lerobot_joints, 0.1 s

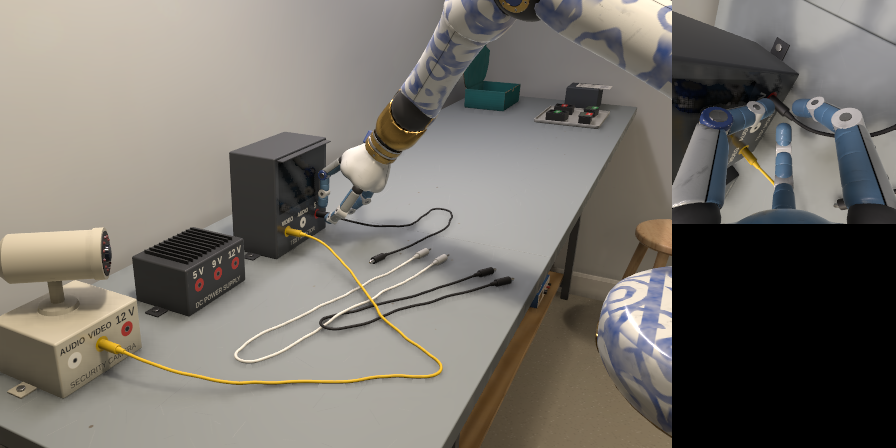R joints 1 58 -31 84 -90 -30 -86, 712 -200 53, 60 -3 -80, -80 3 -60, 22, tips 0 -20 147, 16 9 146, -16 9 146. Torso joints 538. Base. Camera 187 771 455, 44 -82 -36, -88 -47 1
{"j1.pos": 1.4, "j2.pos": 58.1, "j3.pos": -30.8, "j4.pos": 84.2, "j5.pos": -90.0, "j6.pos": -29.9, "j7.pos": -86.2, "grip.pos": 16, "thumb_x.pos": 0.0, "thumb_y.pos": -19.7, "thumb_z.pos": 146.7, "index_x.pos": 16.2, "index_y.pos": 9.1, "index_z.pos": 146.4, "middle_x.pos": -16.5, "middle_y.pos": 9.3, "middle_z.pos": 146.3, "t1.pos": 538.3, "forward.pos": 0.0, "left.pos": 0.0, "turn_left.pos": 0.0}

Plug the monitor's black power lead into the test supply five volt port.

{"j1.pos": 1.4, "j2.pos": 58.1, "j3.pos": -30.8, "j4.pos": 84.2, "j5.pos": -90.0, "j6.pos": -29.9, "j7.pos": -86.2, "grip.pos": 20, "thumb_x.pos": 0.0, "thumb_y.pos": -21.6, "thumb_z.pos": 147.3, "index_x.pos": 19.8, "index_y.pos": 11.9, "index_z.pos": 147.2, "middle_x.pos": -19.0, "middle_y.pos": 10.7, "middle_z.pos": 147.1, "t1.pos": 538.3, "forward.pos": 0.0, "left.pos": 0.0, "turn_left.pos": 0.0}
